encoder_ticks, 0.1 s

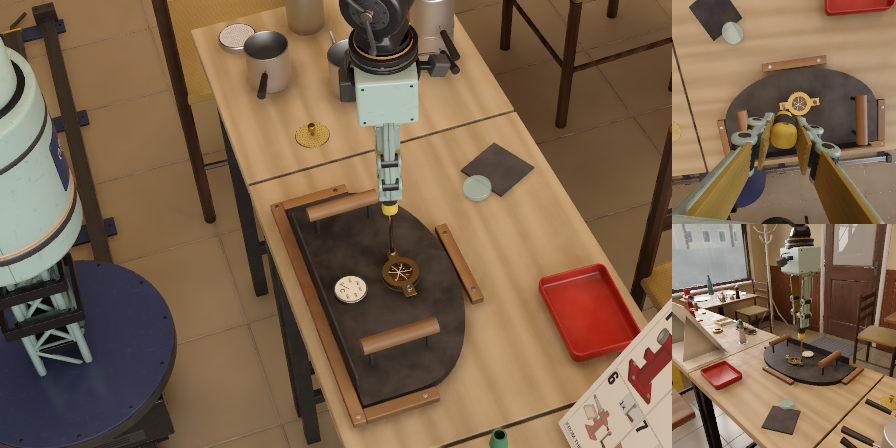R joints 39 34 104 0 43 -23, 616 -469 212, 0 0 -100, -27 -96 0, 31. Torso joints 162. Camera 283 -1513 1411, 15 63 -76, 95 -30 -6
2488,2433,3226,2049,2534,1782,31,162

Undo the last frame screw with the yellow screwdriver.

2488,2434,3226,2049,2532,1538,20,162
